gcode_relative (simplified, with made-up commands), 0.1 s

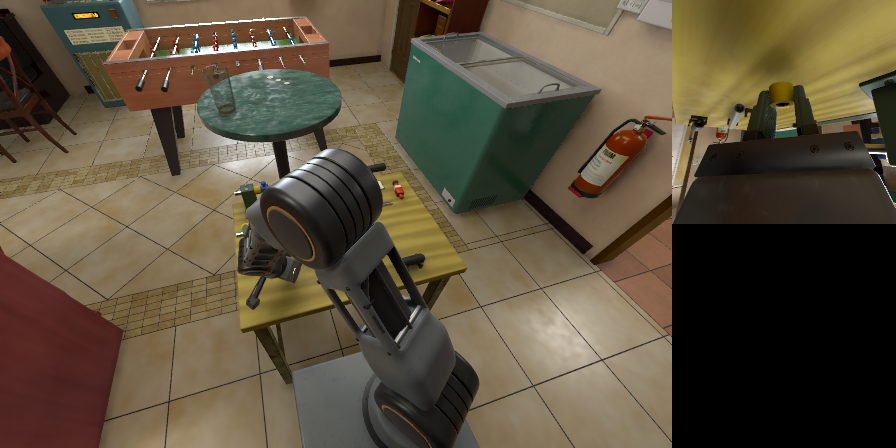R 432 162 41, 30 -32 -90, 61 79 -7, 25. Camera 15 147 692, 63 -17 -75, -26 -97 0

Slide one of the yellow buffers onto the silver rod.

G91 G1 X5.4 Y-24.6 Z4.6 A1.2 B3.6 C-5.0 S0.5
